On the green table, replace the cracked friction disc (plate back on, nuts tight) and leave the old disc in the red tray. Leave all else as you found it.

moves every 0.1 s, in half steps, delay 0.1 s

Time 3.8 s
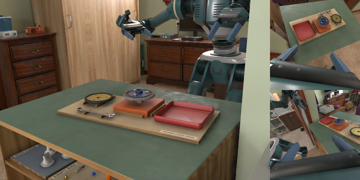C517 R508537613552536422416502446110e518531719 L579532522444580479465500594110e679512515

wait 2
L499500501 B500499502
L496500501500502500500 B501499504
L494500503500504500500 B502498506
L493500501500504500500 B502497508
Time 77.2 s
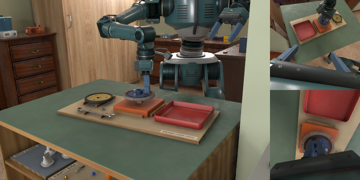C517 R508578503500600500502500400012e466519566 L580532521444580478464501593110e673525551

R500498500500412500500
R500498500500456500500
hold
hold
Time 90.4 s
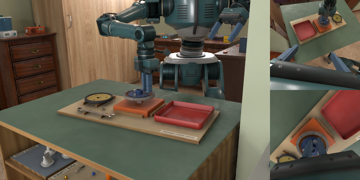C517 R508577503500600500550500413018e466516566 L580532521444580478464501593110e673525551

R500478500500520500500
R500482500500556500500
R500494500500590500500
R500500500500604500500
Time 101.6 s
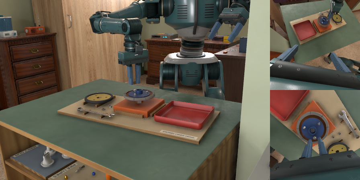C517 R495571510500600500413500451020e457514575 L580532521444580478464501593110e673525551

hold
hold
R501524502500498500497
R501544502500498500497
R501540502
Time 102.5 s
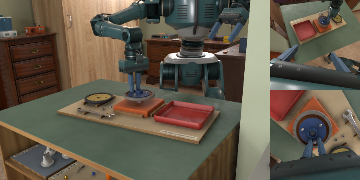C517 R496579510500600500414500450017e458517575 L580532521444580478464501593110e673525551

R500500500500498500490
hold
hold
hold
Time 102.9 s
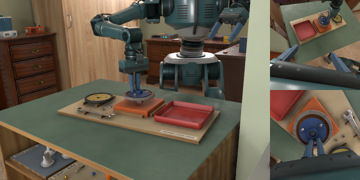C517 R496579510500600500414500449013e458517575 L580532521444580478464501593110e673525551

R500500500500494500500
R500500500500460500500
R500500500500422500500
R500500500500402500500
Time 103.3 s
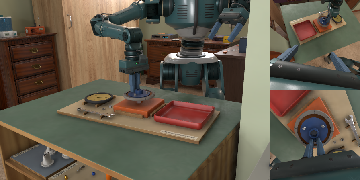C517 R496579510500600500426500433012e458517575 L580532521444580478464501593110e673525551

R500500500500400500500
R500500500498400501500
R499500498498400501500
R499500498500400500500
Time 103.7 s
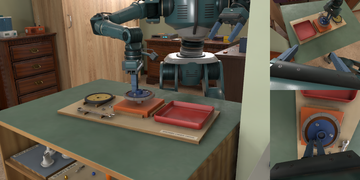C517 R496579510500600500492500400012e458516575 L580532521444580478464501593110e673525551

R499500498500400500500
R499500498500400500500
R499500498497400499500
R499500498497400499500
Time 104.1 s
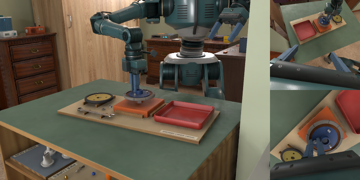C517 R496579511500600501562500421012e458515574 L580532521444580478464501593110e673525551

R499500498498400501500e500488496
R501498497498400501500
R501498497500408500500
R501498497500440500500
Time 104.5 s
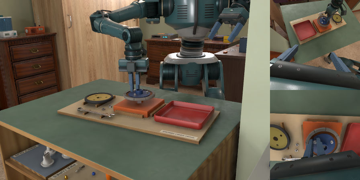C517 R496579511500600500599500483012e457513574 L580532521444580478464501593110e673525551

hold
hold
hold
R501500497497500499510
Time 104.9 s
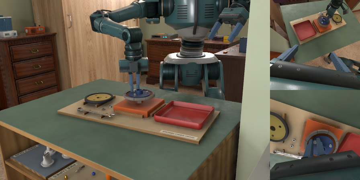C517 R496579511500600501600500501012e457513574 L580532521444580478464501593110e673525551

R501500497497500499506
hold
hold
R501490502500508500500
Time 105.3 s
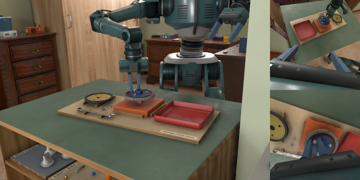C517 R496579510500600500600500501018e457513574 L580532521444580478464501593110e673525551

R501476502500522500500
R500474500502550499500
R497486499502582499500
R500496500503602501500
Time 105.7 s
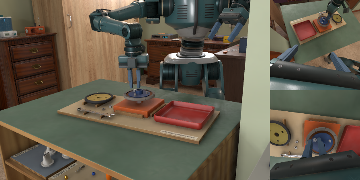C517 R496575510501600500597499475018e457512574 L580532521444580478464501593110e673525551

R500500500503610501500
R500500500500612500500
R500500500500612500500
R500500500500610500500
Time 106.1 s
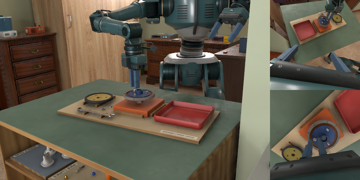C517 R496575510500600500547500412018e457513574 L580532521444580478464500593110e673525551

R500500500500610500500
R500500500500612500500
R500502500502610499500e500500500
R500502500502610499500
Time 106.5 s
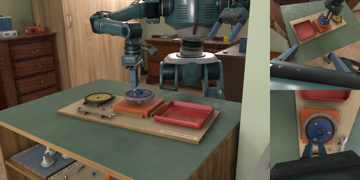C517 R496575510500600500467500405018e457514575 L580532521444580478464501593110e673525551

R500500500500612500500
R501500502500612500500
R500500500500612500500
R500500500502612499500
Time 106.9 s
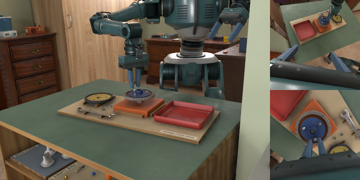C517 R496575510500600500408500460018e457515575 L580532521444580478464501593110e673525551

R500500500502610499500
R500500500500610500500
R500500500501610502500
R500500500502612499500
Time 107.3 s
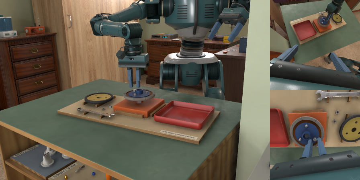C517 R496575510500600500409500541018e457517575 L580532521444580478464501593110e673525551

R500500500502612499500
R498500501500612500500
R500500500501610502500
R500500500502610499500e502502499
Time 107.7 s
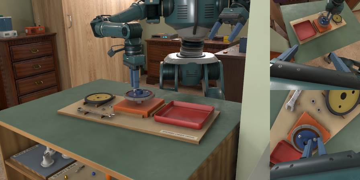C517 R496575511500600500469500595018e458519576 L580532521444580478464501593110e673525551

R500500500502610499500
R498508501500594500500
R500524500500564500500
R500528500500536500500
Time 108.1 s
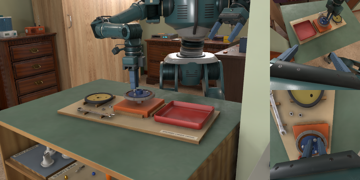C517 R496576511500600500540500592018e458520576 L580532521444580478464501593110e673525551

hold
hold
hold
R500500500500500500489
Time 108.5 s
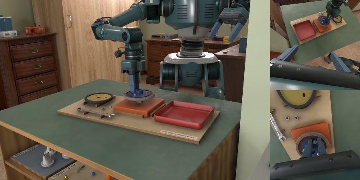C517 R496579510500600500549500587018e458522576 L580532521444580478464501593110e673525551

hold
hold
hold
R500500500500476500500
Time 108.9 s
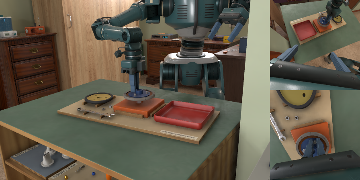C517 R496579510500600500549500587012e458522576 L580532521444580478464501593110e673525551

R500500500500432500500
R500500500500402500500
R500500500500394500500
R500500500498394501500
